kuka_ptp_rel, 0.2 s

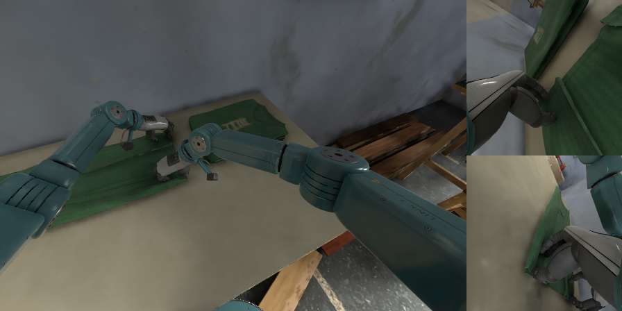R joints 76 -8 -85 56 85 -42 -57, 515 189 19, 31 14 -94, -25 96 6, 37, tips 15 21 124, 21 73 125, 4 73 125. L joints 62 27 -36 51 67 -53 -63, 700 277 18, 32 13 -94, -55 83 -7, 37, tips 14 -20 124, 21 -72 125, 4 -72 125. Torso joints 262. Base. Head 0 49. Camera 164 0 514, 66 0 -75, 0 -100 0

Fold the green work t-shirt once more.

R: PTP_REL {A1 -0.03, A2 -0.28, A3 -0.07, A4 -0.64, A5 0.42, A6 0.09, A7 -0.54}
R: GRIP(37.2)
L: PTP_REL {A1 0.09, A2 -0.09, A3 0.01, A4 -0.26, A5 0.07, A6 0.01, A7 -0.17}
L: GRIP(36.1)
L: SET_thumb({thumb_x 0.8, thumb_y -1.5, thumb_z 0.0})
